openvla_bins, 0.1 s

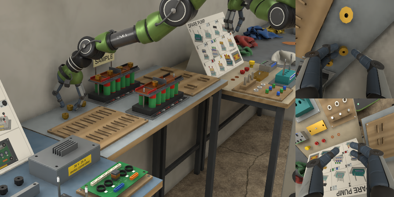R 395 -317 1936, -2 93 36, -76 22 -62, 26, tips 0 -22 145, 12 21 146, -12 21 147. L -286 21 1541, -11 90 42, -99 -13 2, 32, tips 0 25 146, 12 -24 147, -12 -24 147. Base. Camera 1463, 2 -93 -37

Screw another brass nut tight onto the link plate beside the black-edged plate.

128 128 128 128 128 128 53 128 128 128 128 128 128 128 128 128 128 128 128 128 128 128 61 128 126 128 128 130 128 128 130 128 128 128 128
